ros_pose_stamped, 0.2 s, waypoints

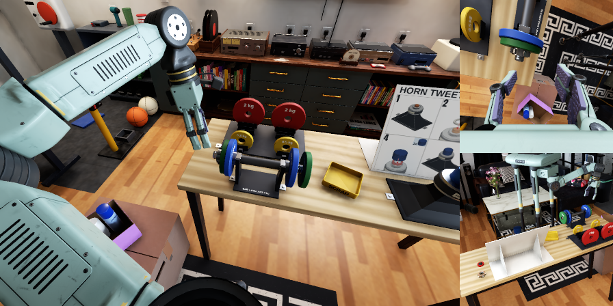R 651 -77 1018, -17 -15 -97, -95 28 13, 72. Base. Camera 234 -24 1350, 69 -21 -70, -30 -96 0
pose: {position: {x: 0.6507, y: -0.0767, z: 1.0181}, orientation: {x: 0.600, y: -0.792, z: 0.008, w: 0.116}}
gripper: {position: 0.0718}
base: {forward: 0.0000, left: 0.0000, turn_left: 0.000}

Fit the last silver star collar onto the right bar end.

pose: {position: {x: 0.6836, y: -0.1393, z: 1.0381}, orientation: {x: 0.518, y: -0.843, z: 0.123, w: -0.080}}
base: {forward: 0.0000, left: 0.0003, turn_left: 0.000}
